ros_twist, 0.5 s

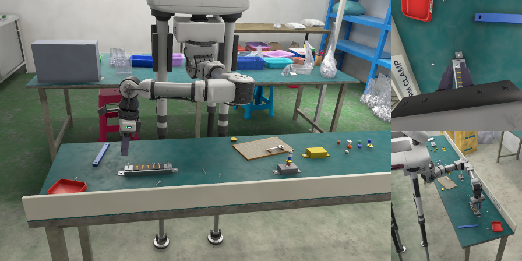R 597 -314 943, 12 -14 -98, -99 -12 -10, 19. Base. Camera 1574 -232 1502, -88 15 -44, 15 99 4

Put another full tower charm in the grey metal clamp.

twist: {linear: {x: 0.024, y: -0.157, z: 0.014}, angular: {x: 0.25, y: -0.20, z: -1.84}}
gripper: {position: 0.019}
cmd_vel: {linear: {x: 0.000, y: 0.000}, angular: {z: 0.000}}
